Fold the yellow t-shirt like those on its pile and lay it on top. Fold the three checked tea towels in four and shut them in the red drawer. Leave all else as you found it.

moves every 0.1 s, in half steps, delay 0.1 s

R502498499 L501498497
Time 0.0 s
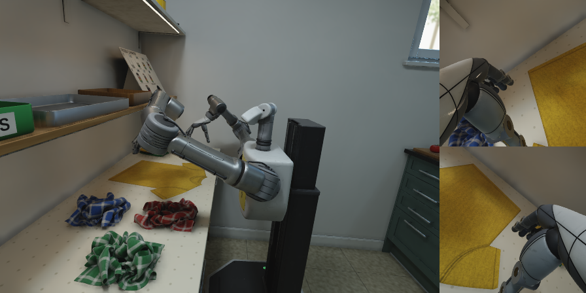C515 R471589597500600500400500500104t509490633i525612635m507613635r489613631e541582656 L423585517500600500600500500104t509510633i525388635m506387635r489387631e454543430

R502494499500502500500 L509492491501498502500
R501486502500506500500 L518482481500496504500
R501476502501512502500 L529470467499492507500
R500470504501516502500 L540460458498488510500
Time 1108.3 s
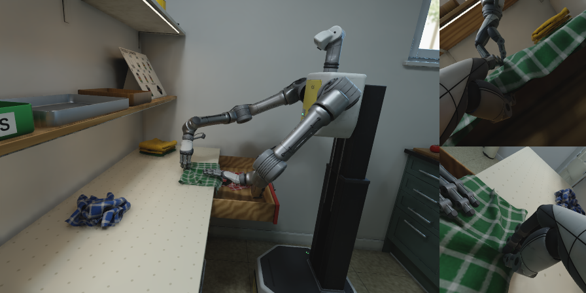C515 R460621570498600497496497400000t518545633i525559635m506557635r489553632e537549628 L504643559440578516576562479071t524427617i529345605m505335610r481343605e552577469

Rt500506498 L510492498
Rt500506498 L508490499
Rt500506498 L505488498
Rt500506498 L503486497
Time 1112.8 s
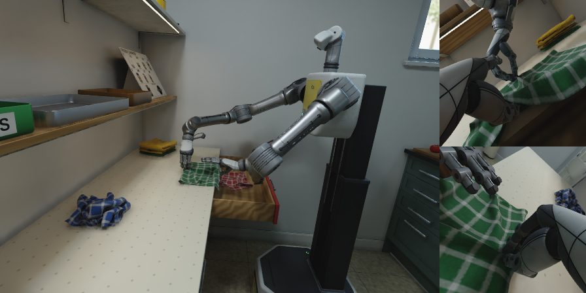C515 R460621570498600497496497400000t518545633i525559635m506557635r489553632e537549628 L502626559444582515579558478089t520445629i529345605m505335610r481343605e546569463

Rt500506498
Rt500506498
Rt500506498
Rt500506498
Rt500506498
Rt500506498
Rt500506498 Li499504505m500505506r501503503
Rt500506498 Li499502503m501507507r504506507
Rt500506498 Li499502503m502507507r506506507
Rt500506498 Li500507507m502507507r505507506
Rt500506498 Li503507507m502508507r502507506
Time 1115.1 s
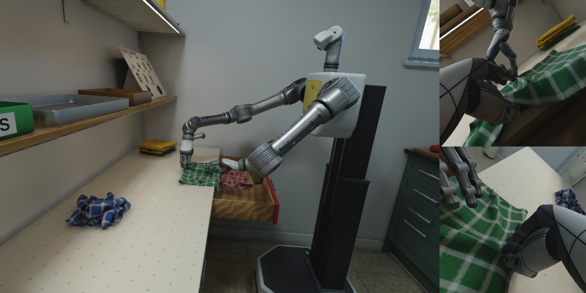C515 R460621570498600497496497400000t518545633i525559635m506557635r489553632e537549628 L502626559444582515579558478052t520445630i535380631m509374639r485380631e546569463

Rt500506498 Li498509503m500510503r501509502
Rt500506498 Lt500499499i498509502m499510502r500509502
Rt500506498 Li498509502m499510502r500509502
Rt500506498 Li499509502m500510502r500509501
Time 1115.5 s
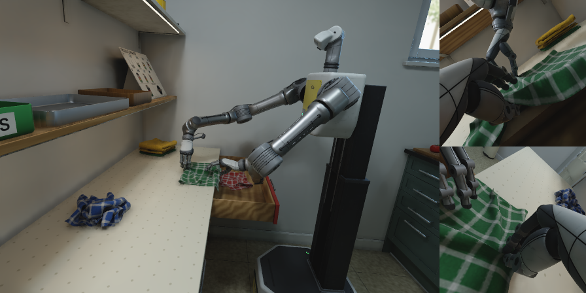C515 R460621570498600497496497400000t518545633i525559635m506557635r489553632e537549628 L502626559444582515579558478039t520445629i533392635m508387643r487392634e546569463

Rt500506498 Lt500499499i499509501m500510501r501509501
Rt500506498 Li499509501m500510501r501509501
Rt500506498 Li498509501m499510501r501509500
Rt500506498 Li498509500m500510500r500509500
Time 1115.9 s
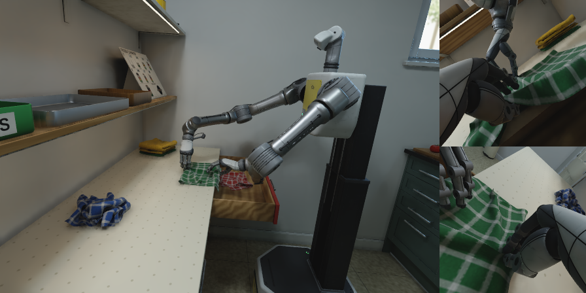C515 R460621570498600497496497400000t518545633i525559635m506557635r489553632e537549628 L502626559444582515579558478025t520443628i531404637m508400644r487403636e546569463

Rt500506498 Li498509500m500510500r500509500
Rt500506498 Li499509500m500510500r500509499
Rt500506498 Li499509499m499510499r501509499
Rt500506498 Li499509499m499510499r501509499
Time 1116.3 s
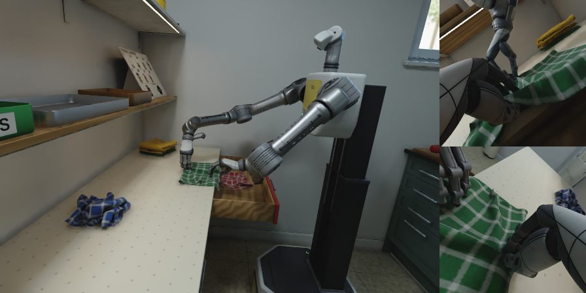C515 R460621570498600497496497400000t518545633i525559635m506557635r489553632e537549628 L502626559444582515579558478013t520443628i529416638m508413645r487415636e546569463

Rt500506498 Li498509499m500510499r500508499
Rt500506498 Li498509498m500509498r500508499
Rt500506498 Lt500501501i498509498m500509498r500508499
Rt500506498 Lt500502502i498508498m499509498r500507499
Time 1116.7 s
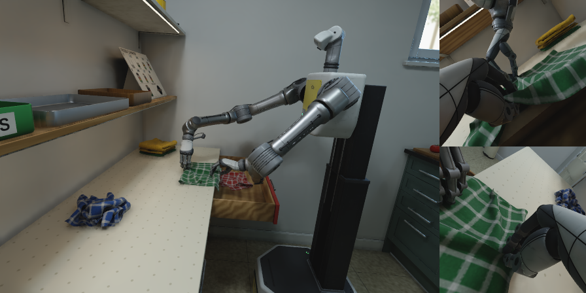C515 R460621570498600497496497400000t518545633i525559635m506557635r489553632e537549628 L502626559444582515579558478000t520443628i527427636m507426643r488426634e546569463

Rt500506498 Li499508497m499509497r500507499
Rt500506498 Li499508498m500509497r500507498
Rt500506498 Li499508498m500509497r501507498
Rt500506498 L502498499i498508497m500509496r501505499
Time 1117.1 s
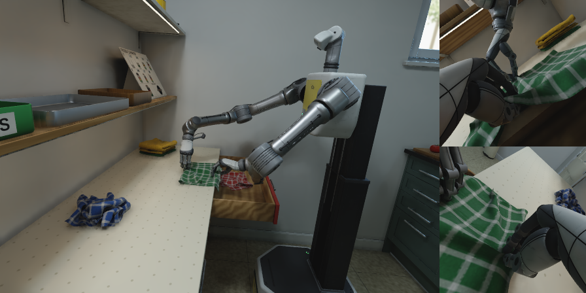C515 R460621570498600497496497400000t518545633i525559635m506557635r489553632e537549628 L502626559444582515579558478000t519447630i526432634m506435640r488435633e546569463

Rt500506498 Li498508497m499509496
Rt500506498 Li499508497
Rt500506498 Li499508497
Rt500506498
R502496499t500506498 L502496499i498508497
R502490499t500506498 L502490499
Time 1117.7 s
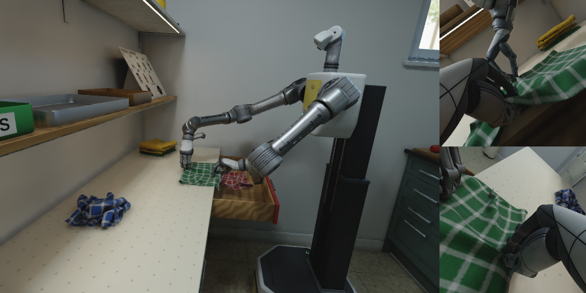C515 R460621570498600497496497400000t518545633i525559635m506557635r489553632e537549628 L502626559444582515579558478000t519449631i526435634m506438639r489440632e546569463

R502484499t500506498 L500482500
R502478499t500506498 L500472500
R502474499t500506498 L501466497i499508497m500506497
R502472499499500498500t500506498 L501462497e487482495
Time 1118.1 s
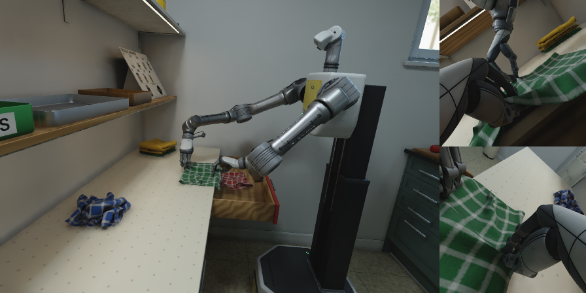C515 R460618570498600497496497400000t518545633i525559635m506557635r489553632e537548629 L502622559444582515579558478000t519449631i525436634m506440639r489440632e545568463

R502470499t500506498 L500460500e485480496
R500470500t500506498 L500460500e488482497
R500472500t500506498 L500462500499498498500e489486496
R502474499499500498500t500506498 L502466499e489486496
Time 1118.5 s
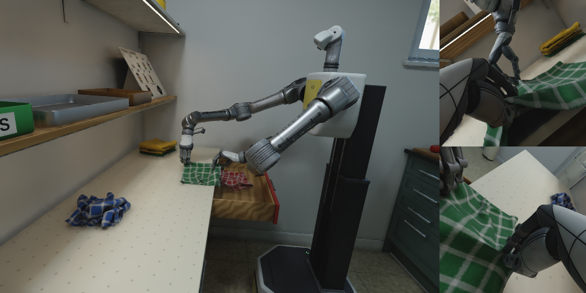C515 R460612570499600497496497400000t518544633i525559635m506557635r489553632e537546630 L501614559445582515579558478000t519449631i526436634m506440638r489440632e542565461

R502478499t500506498 L502472499
R502482499t500506498 L502478499
R502488499t500506498 L502484499
R502492499t500506498
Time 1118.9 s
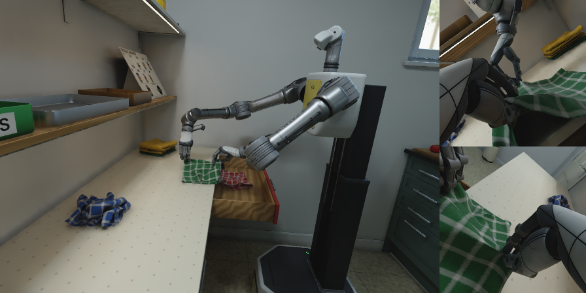C515 R459608570500600496496496400000t518544633i525559635m506557635r489553632e536544631 L501608559445582515580557479000t519449631i526436634m506440638r489440632e541563461

R502496499t500506498
Rt500506498
Rt500506498
Rt500506498
Rt500506498
R504498500t500506498
Rt500506498
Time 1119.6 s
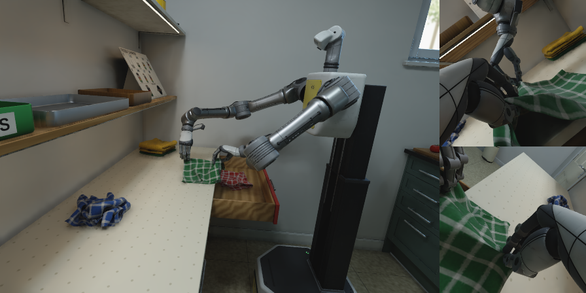C515 R459607570500600496496496400000t518544633i525559635m506557635r489553632e536544631 L501608559445582515580557479000t519449631i526436634m506440638r489440632e541562460

Rt500506498
Rt500506498
Rt500506498
Rt500506498
R503488501t500506498 L501490497500502500500
R501478502500502500500t500506498 L499478498500504500500
R499466503500506500500t500506498 L498466496499504498500
